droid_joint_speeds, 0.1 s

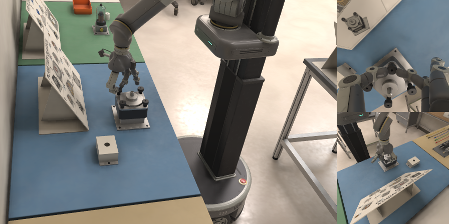R joints -46 53 -47 115 50 48 84, 537 54 121, 1 0 -100, -75 -66 0, 18, tips 0 -24 159, 30 106 172, 0 18 161, -30 97 176. Torso joints 884. Base. Camera 960 1364 1044, -37 -72 -59, -92 37 12

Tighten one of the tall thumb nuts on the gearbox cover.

[0.01, 0.00, 0.00, 0.00, 0.03, 0.02, 0.05, 0.90, 0.000, -0.055, 0.025, 0.000, 0.000, 0.000, 0.000, 0.075, 0.035, 0.000, 0.000, 0.000, 0.000, 0.000, 0.000, 0.00]
